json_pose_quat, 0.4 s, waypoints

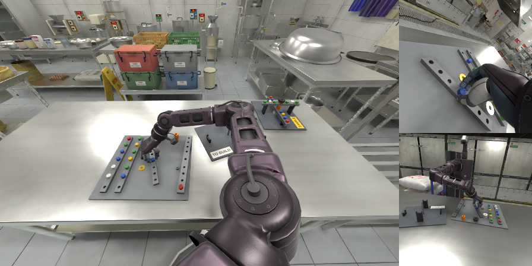R 477 -213 37, 2 4 -100, 40 92 4, 16, tips 13 24 105, 20 53 106, 5 53 105, -8 34 55, -18 33 50. Base. Head -52 44. Camera 101 -68 531, 44 -57 -70, -79 -61 0
{"arm": {"position": [0.477, -0.213, 0.037], "rotation": [0.004, 0.205, 0.979, 0.021], "gripper": 0.016, "thumb": [0.013, 0.024, 0.105], "index": [0.020, 0.053, 0.106], "middle": [0.005, 0.053, 0.105], "ring": [-0.008, 0.034, 0.055], "little": [-0.018, 0.033, 0.050]}, "base": [0.000, 0.000, 0.000], "head": [-0.909, 0.770]}

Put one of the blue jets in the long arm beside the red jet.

{"arm": {"gripper": 0.000, "thumb": [0.013, 0.032, 0.103], "index": [0.019, 0.047, 0.104], "middle": [0.005, 0.048, 0.104], "ring": [-0.009, 0.034, 0.056], "little": [-0.017, 0.033, 0.049]}, "base": [0.000, 0.000, 0.001]}
